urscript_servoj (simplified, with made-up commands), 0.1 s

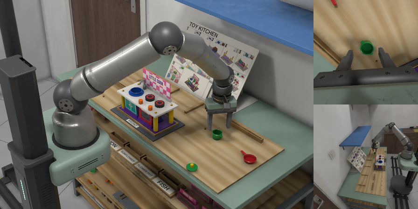R joints 48 50 36 97 -39 46 -55, 542 -213 68, 0 0 -100, -87 49 0, 62. Torso joints 550. Base. Camera -540 -1154 1094, 53 65 -55, 77 -64 0
servoj([0.8416, 0.8723, 0.6231, 1.6979, -0.6735, 0.8001, -0.9579])
rq_move(111)
set_torso([0.550])
set_base([0.000, 0.000, 0.0000])

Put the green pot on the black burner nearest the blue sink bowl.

servoj([0.8344, 0.8751, 0.6135, 1.7049, -0.6803, 0.7835, -0.9448])
